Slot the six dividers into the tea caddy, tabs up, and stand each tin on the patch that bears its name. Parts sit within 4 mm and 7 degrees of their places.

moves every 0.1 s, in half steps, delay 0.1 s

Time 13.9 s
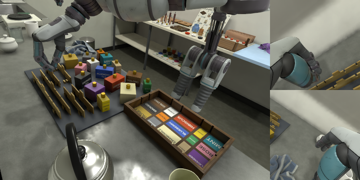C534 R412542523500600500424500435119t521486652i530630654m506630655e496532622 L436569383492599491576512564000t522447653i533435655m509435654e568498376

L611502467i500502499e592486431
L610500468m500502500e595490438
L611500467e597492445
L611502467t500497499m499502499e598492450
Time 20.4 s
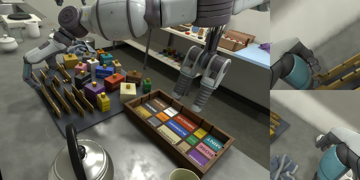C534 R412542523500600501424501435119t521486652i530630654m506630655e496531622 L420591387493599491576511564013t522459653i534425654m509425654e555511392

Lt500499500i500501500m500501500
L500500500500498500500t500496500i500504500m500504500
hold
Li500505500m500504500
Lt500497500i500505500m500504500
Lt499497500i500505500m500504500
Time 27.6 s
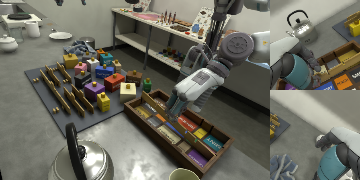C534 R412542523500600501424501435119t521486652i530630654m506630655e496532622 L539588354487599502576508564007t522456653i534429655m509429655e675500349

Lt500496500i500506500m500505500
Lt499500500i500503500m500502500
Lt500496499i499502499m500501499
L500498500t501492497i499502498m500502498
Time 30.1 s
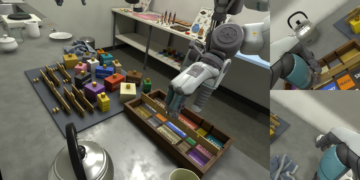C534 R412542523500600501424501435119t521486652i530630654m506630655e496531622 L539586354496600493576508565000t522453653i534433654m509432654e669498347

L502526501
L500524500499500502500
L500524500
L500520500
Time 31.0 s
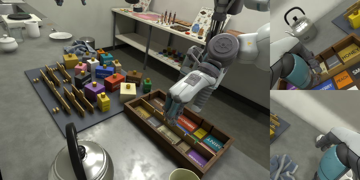C534 R412542523500600501424501435119t521486652i530630654m506630655e496531622 L539593354495600493576508565000t522453653i534433654m509432654e668502347

Li500499500m500499500
hold
Lt500500499i500498500m500498500
Lt500501500
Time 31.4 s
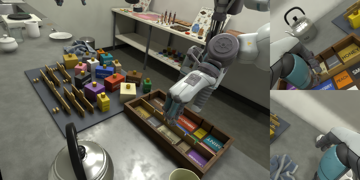C534 R412542523500600501424501435119t521486652i530630654m506630655e496531622 L539593354495600493576508565003t522454653i534431655m509431654e668502347

L500496500t500505500i500495500m500495500
L500490500i500495500m500495500
L500474500e503484500
L497460500t500501500e504478498
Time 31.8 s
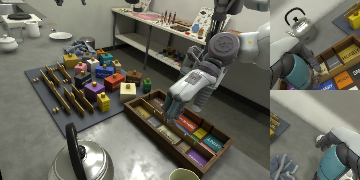C534 R412542523500600501424501435119t521486652i530630654m506630655e496531622 L539591354495600493576508565012t521459653i534427655m509426654e668501347

L486444505e497476498
L473442510i499499500e481478496
L451448516e456482493
L432468525e430490491
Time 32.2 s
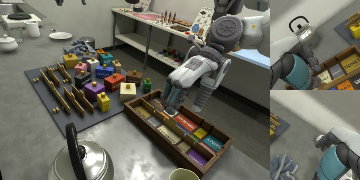C534 R412542523500600501424500435119t521486652i530630654m506630655e496531622 L535580355495600493576509565014t521459653i534425655m509425655e667497347

L413486531e407498492
L396490533e394500497
L394500537e384506502
L394498537e388506508
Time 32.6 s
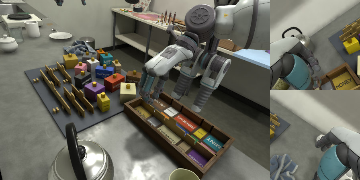C534 R412542523500600501424501436119t521486652i530630654m506630655e496531622 L516577362495600493576508565014t521459653i533425655m509425655e648496345

L396500538e392506513
L396498538500500503500e393506518
L395500539e395506522
L396502538e396508528
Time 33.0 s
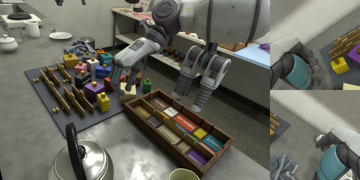C534 R412542523500600501424501435119t521486652i530630654m506630655e496531622 L494577369495600494576508565014t521459653i533425655m509425655e625497348

L394498537499502502500e399508533
L394498537e402506540
L396502538e402510543
L396500538e404510547
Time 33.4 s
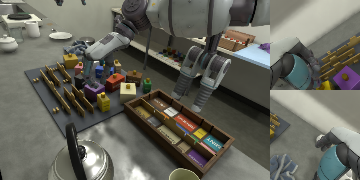C534 R412542523500600501424501436119t521486652i530630654m506630655e496531622 L471577377495600494576508564014t521459653i533425655m509425655e602498354

L396500538e408510552
L394498537e410508558
L395498535e411508564
L397504536e413512568
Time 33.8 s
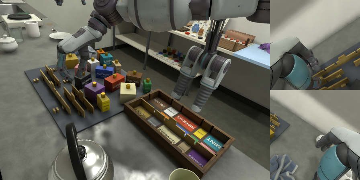C534 R412542523500600501424501436119t521486652i530630654m506630655e496531622 L449577384495600494576508564014t521459653i533425655m509425655e582500365

L404512534e421518568
L414524529499500504500e432522567
L441532519
L467532508
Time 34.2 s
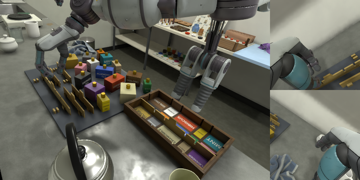C534 R412542523500600501424501436119t521486652i530630654m506630655e496531622 L429580391494600494576508564014t521459653i533425655m509425655e564503380

L487532501
L496530499
L498518499
hold
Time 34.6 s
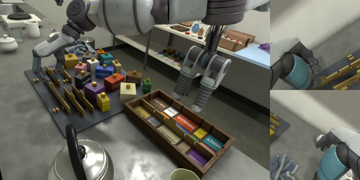C534 R412542523500600501424501435119t521486652i530630654m506630655e496531622 L426586392494600494576509564014t521459653i533425655m509425655e560508385

hold
L500500500
hold
L500504500
L500510500
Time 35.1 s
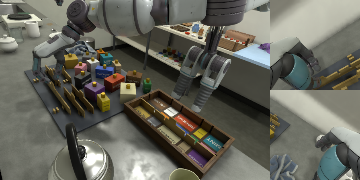C534 R412542523500600501424501435119t521486652i530630654m506630655e496532622 L426587392493600494576509564014t521459653i533425655m509425655e560508385

L500520500
L500526500
L500524500
L500518500
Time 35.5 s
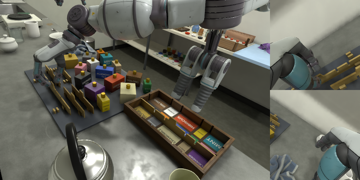C534 R412542523500600501424501435119t521486652i530630654m506630655e496532622 L426591392493600494576509564014t521459653i533425655m509425655e560511386

hold
hold
hold
hold
Lt500499500i500502500m500502500
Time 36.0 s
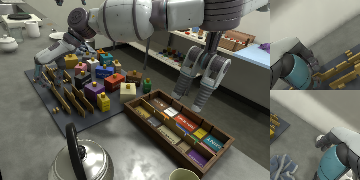C534 R412542523500600501424501435119t521486652i530630654m506630655e496531622 L426593392493600494576509564014t521459653i533425655m509425655e560512386

Lt500496500i500505500m500505500
Li500505500m500505500
Lt500496500i500506500m500505500
Lt500496500i500506500m500506500
Lt500496500i500506500m500505500
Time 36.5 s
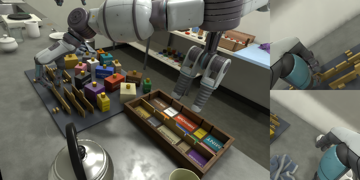C534 R412542523500600501424501435119t521486652i530630654m506630655e496532622 L426593392493600494576509564005t522455653i533430655m509430655e560512386

Lt499500500i500501500m500501500
Lt500496498i500501498m499501498
L500498500t501492497i499503498m499502498
L500490500t501490497m499504498
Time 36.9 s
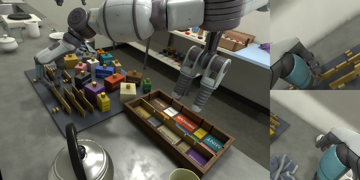C534 R412542523500600501424501435119t521486652i530630654m506630655e496532622 L426593392493600494576509564002t521455653i534433655m509433655e560512386

L500468500t501492498i499504499e498476496
L501448498m500504498e500464490
L501430498e504458488
L508432499i499505498e507462483
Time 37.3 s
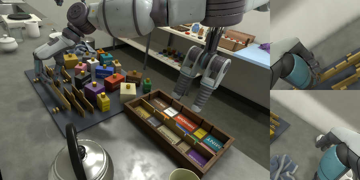C534 R412542523500600501424500435119t521486652i530630654m506630655e496531622 L426586391493600493576510564000t522453653i534433655m509433654e560508385

L518436496
L533454492501504498500
L548472485501518498500
L557480482500532500500
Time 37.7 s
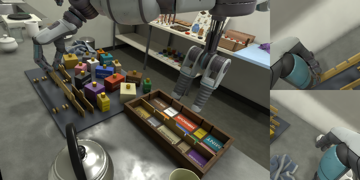C534 R412542523500600501424501435119t521486652i530630654m506630655e496532622 L430574391493600494577509563000t521454653i533433654m509433654e564501380

L561490480500538500500e574486435
L560496482500540500500e572488441
L556498484501540498500e571490450
L554502487503540500500e567494455
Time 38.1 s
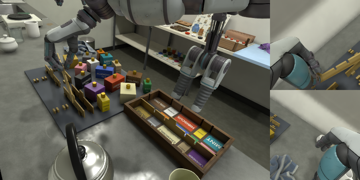C534 R412542523500600501424500435119t521486652i530630654m506630655e496532622 L442571387491599494590510542000t521454653i533433654m509433654e579498367

L551500485503540500500
L552504483503540500500
L549500484503540500500
L549500487503542500500
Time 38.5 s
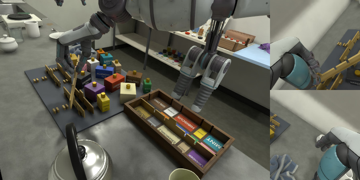C534 R412542523500600501424501435119t521486652i530630654m506630655e496532622 L453571385491600497598510515000t521454653i533433654m509433654e593497359

L548500485501542498500
L548500485500540500500e544502480
L547500487502540501500e542510483
L547500487503540500500
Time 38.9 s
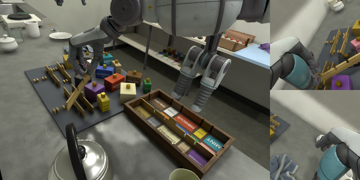C534 R412542523500600501424500435119t521486652i530630654m506630655e496532622 L463571382490600500599510486000t521454653i533433654m509433654e603496354

L545500486503540500500
L545502486501540498500
L543504485501540498500
L542502486501540498500
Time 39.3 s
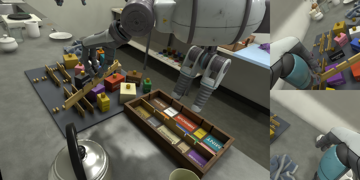C534 R412542523500600501424501435119t521486652i530630654m506630655e496532622 L473571380491600503591510459000t521454653i533433654m509433654e611502351

L544502487501540498500
L544500487501540498500e510518500
L542500486501540498500e504514501
L543502489501540498500e500512503
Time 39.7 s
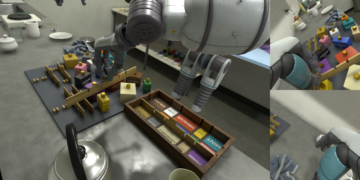C534 R412542523500600501424501435119t521486652i530630654m506630655e496532622 L483571377492600506575510435000t521454653i533433654m509433654e615507351

L543504489501540498500e498512503
L542502486501542498500e493508502
L542502486501542498500e492506501
L543504489501540498500
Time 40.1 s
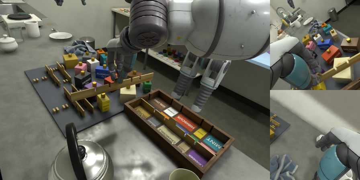C534 R412542523500600501424501435119t521486652i530630654m506630655e496531622 L492571375494599508553510416000t521454653i533433654m509433654e616509351

L542500486500540497500
L544502487500540497500
L543502489500540497500
L543502489500540497500e489494505
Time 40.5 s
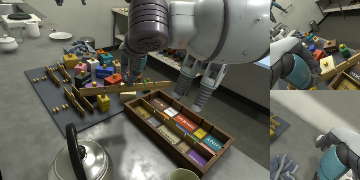C534 R412542523500600501424501435119t521486652i530630654m506630655e496532622 L501571372497599509527510404000t521454653i533433654m509433654e615510351

L544500487500540497500e490492503
L545500486500540497500e492492501
L545506489500540497500e493496500
L545502489500540497500t501491497i499503499e494496501
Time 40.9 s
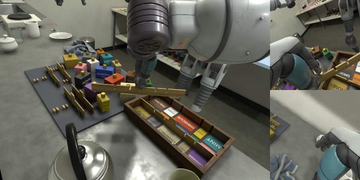C534 R412542523500600501424501435119t521486652i530630654m506630655e496531622 L511571370500600510499510400000t521454653i533434654m509433654e614509351

L547500487501540498500e497494500
L549500487501542498500
L551502488500542497500
L549500487498540499500
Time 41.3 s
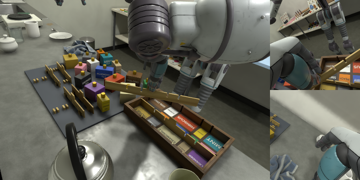C534 R412542523500600501424501435119t521486652i530630654m506630655e496531622 L521571367502599510470510405000t522453653i533433654m509433654e615508351

L549500487498540499500
L552502486500540497500e512474494
L555504486500540497500e511454491
L556506484500538497500e514442491
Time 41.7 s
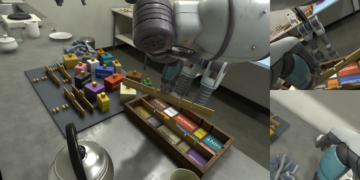C534 R412542523500600501424501435119t521486652i530630654m506630655e496532622 L532571365505600508444510418000t522453653i533433654m509433654e618506350

L557518487500534497500e516446492
L552524486498528499500e520464493
L537530490498516499500e516492495
L522534494e510510497
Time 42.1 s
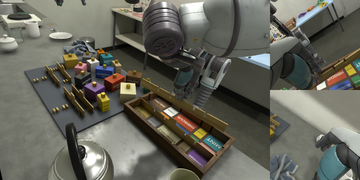C534 R412542523500600501424501435119t521486652i530630654m506630655e496532622 L544574362508600506426510434000t522453653i533433654m509433654e622496348

L510536497t500493498m500502499e502516501
L504532498t500495499m500502500e498514503
L500520500
Li500503499
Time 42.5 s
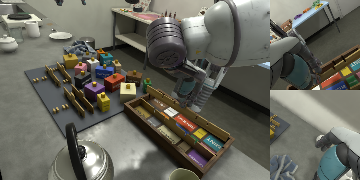C534 R412542523500600501424500435119t521486652i530630654m506630655e496531622 L547581361508599506424510436000t521453653i533433654m509433654e623498348

Lt501494498
hold
hold
L500494500
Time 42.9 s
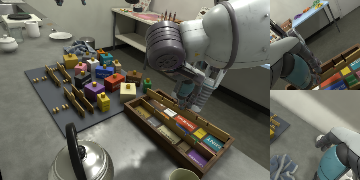C534 R412542523500600501424501435119t521486652i530630654m506630655e496531622 L547582361508599506424510436000t522453653i534433654m509433655e623499348

L500486500
hold
hold
L500500500
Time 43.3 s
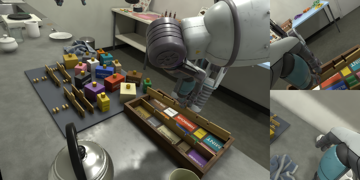C534 R412542523500600501424501435119t521486652i530630654m506630655e496531622 L547580361508599506424510436000t522453653i534433654m509433655e623498348

hold
hold
hold
hold
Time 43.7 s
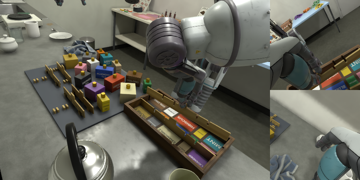C534 R412542523500600501424501435119t521486652i530630654m506630655e496531622 L547580361508599506424510436000t522453653i534433654m509433655e623498348

hold
hold
L505508496505508504500
L509514494508514506500
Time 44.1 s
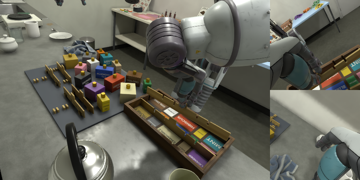C534 R412542523500600501424501435119t521486652i530630654m506630655e496531622 L547580361508599506424510436000t522453653i534433654m509433655e623498348

L509512494506512505500
L502504497
hold
hold
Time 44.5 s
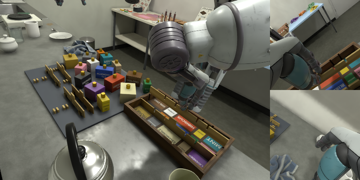C534 R412542523500600501424501435119t521486652i530630654m506630655e496531622 L548582360506599509419510442000t522453653i534433654m509433655e625500348

L499502502
L500506500498500499500
L500508500
L500508500
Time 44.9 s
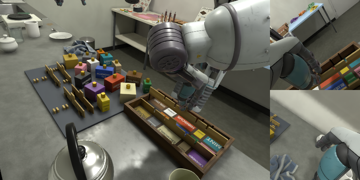C534 R412542523500600501424501435119t521486652i530630654m506630655e496531622 L548583360506599509419510442000t522453653i534433654m509433655e624500348

L500508500
L500510500
hold
hold
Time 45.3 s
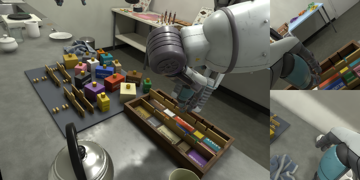C534 R412542523500600501424501435119t521486652i530630654m506630655e496531622 L548585360506599509419510442000t522453653i534433654m509433655e624501348

hold
hold
L500508500
L500518500
L502526501e494506501
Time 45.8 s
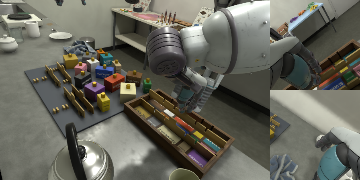C534 R412542523500600501424501435119t521486652i530630654m506630655e496531622 L548586360506599509419510442000t522453653i534433654m509433655e624501348

L500526500
L500522500
L500518500
L500512500
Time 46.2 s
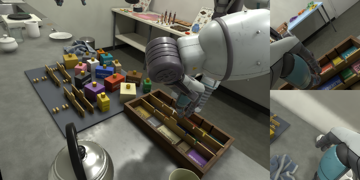C534 R412542523500600501424501435119t521486652i530630654m506630655e496531622 L548591360506599509419510442000t522453653i534433654m509433655e623503349

L500504500
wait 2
Lt501495499i499502500
L500500500500498500500t500498500i500501500m500501500
Lt500501500i500500499m500499500
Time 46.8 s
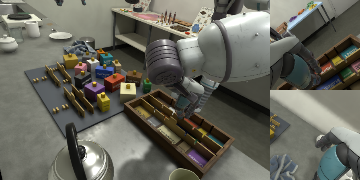C534 R412542523500600501424501435119t521486652i530630654m506630655e496531622 L548592360506599509419510442000t522453653i534433655m509433655e623504349

Li500499500
Lt500501500m500499500
Lt500501500i500498500m500498500
L500496500t500503500i500497500m500497500
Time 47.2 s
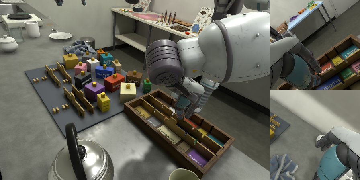C534 R412542523500600501424501435119t521486652i530630654m506630655e496531622 L548592360506599509420510441003t522455653i534432655m509432655e623504349

L500490500t500505500i500494500m500493500
L498472499
L497458500500498500500t500502500
L490450503500486500500e505476496
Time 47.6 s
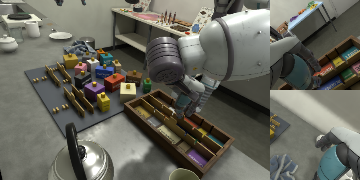C534 R412542523500600501424501435119t521486652i530630654m506630655e496531622 L548590360506599509420510441012t521459653i534427655m509426655e623503348

L482454504500472500500i500499500e505478496
L470460503500464500500
L462470507501460498500
L454480509500460500500
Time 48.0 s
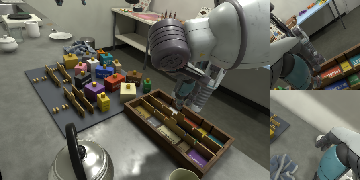C534 R412542523500600501424501435119t521486652i530630654m506630655e496531622 L544580361505599509431510428014t521459653i534425655m509425655e624499348

L452490507500460500500
L452496507500460500500e490502503
L454500509502460501500e493500502
L454500509500460503500
